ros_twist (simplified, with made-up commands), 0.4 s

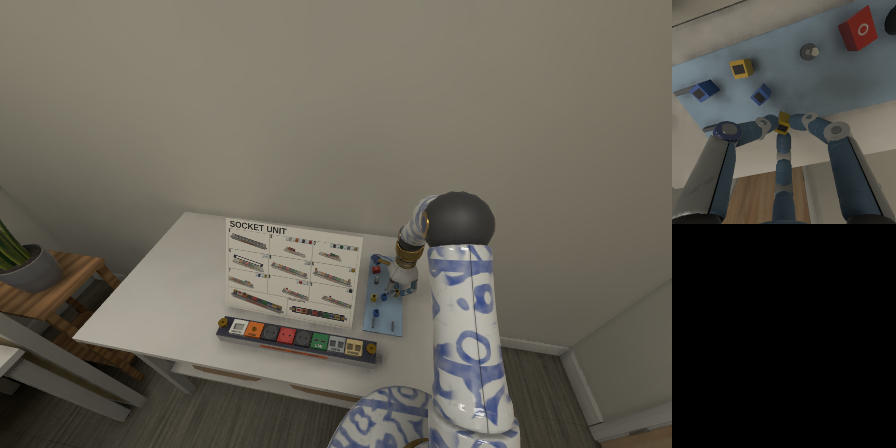R 541 45 48, 0 0 -100, 69 -73 0, 14, tips 0 -15 146, 14 8 146, -12 7 146. Base. Camera 22 165 811, 72 12 -69, 16 -99 0

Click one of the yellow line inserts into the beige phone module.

twist: {linear: {x: -0.002, y: -0.002, z: 0.188}, angular: {x: 0.00, y: 0.00, z: 0.00}}
gripper: {position: 0.000}
thumb: {thumb_x: 0.000, thumb_y: 0.000, thumb_z: 0.000}
index: {index_x: 0.000, index_y: 0.000, index_z: 0.000}
middle: {middle_x: 0.000, middle_y: 0.000, middle_z: 0.000}
cmd_vel: {linear: {x: 0.000, y: 0.000}, angular: {z: 0.000}}
